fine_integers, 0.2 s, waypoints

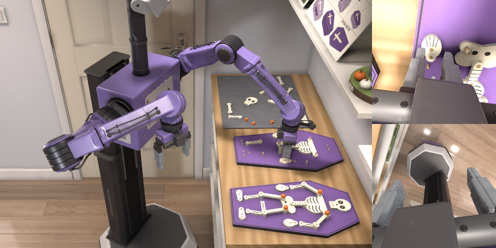R 343 -268 286, 0 0 -100, -38 -93 0, 94. L 601 201 61, 1 -1 -100, -38 93 -1, 27. Base. Camera 866 -1117 1146, -39 71 -59, 88 48 -1
34347,-26760,28578,30822,-6062,20,9400,60104,20108,6104,-6013,30768,-114,2651,0,0,0

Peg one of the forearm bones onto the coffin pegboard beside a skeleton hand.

34292,-26800,28594,30809,-6061,25,9400,56810,26275,7311,-13360,28402,54,2651,-2,-1,-2
